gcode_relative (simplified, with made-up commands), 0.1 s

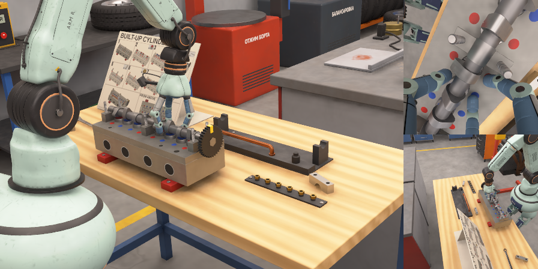R 322 -77 120, -17 8 -98, 96 -21 -18, 44, tips 0 -38 146, 20 17 149, -20 15 148. Base. Camera -793 -885 655, 78 50 -38, 51 -86 -6

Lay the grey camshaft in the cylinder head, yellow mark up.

G91 G1 X0.0 Y0.0 Z0.0 A0.0 B0.0 C0.0 S43.4
M100 (index) -2.3 -2.5 -0.2
M100 (middle) -1.0 0.8 1.2
